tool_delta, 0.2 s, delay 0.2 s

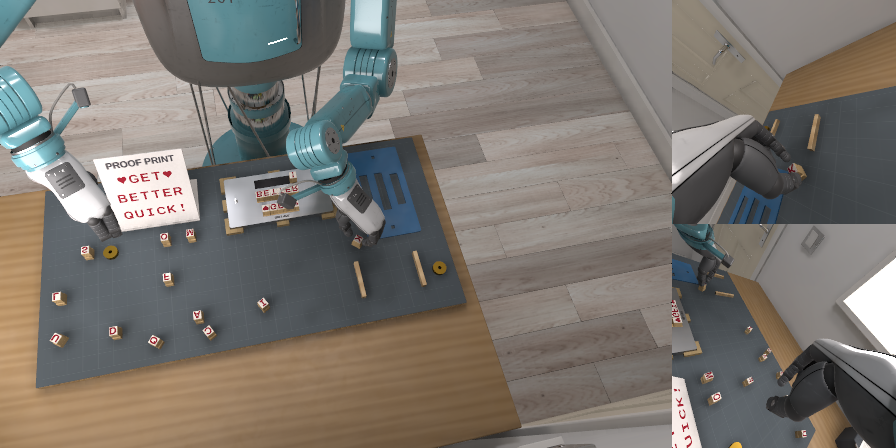R -318 692 324, 0 100 0, 61 0 -79, 10, tips 15 29 125, 15 64 125, 7 43 74. L 81 818 366, 0 100 0, -86 0 50, 10, tips 16 -29 124, 15 -65 126, 7 -44 74. Base. Camera 876, 4 90 43, 100 -5 0

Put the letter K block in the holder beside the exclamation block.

R500500500t500500500i500500500m500500500 L500500512500500500501t500499500i500500500m500500500
